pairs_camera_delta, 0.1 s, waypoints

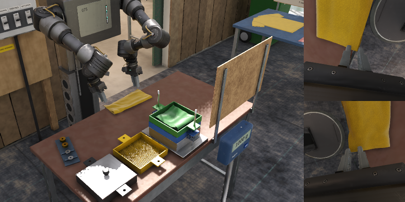R -277 -7 1839, 32 80 51, 70 17 -70, 18. L -97 -100 1982, 16 90 39, -70 -17 69, 18. Base. Camera 1049, 1 -83 -55

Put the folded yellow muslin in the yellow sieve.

R: position x=-1 y=-15 z=-11 rotation rx=+0.1 ry=+0.1 rz=+0.7 | L: position x=+1 y=-17 z=-11 rotation rx=+0.1 ry=-0.1 rz=+0.2 | base forward=+0 left=+0 turn_left=+0.0
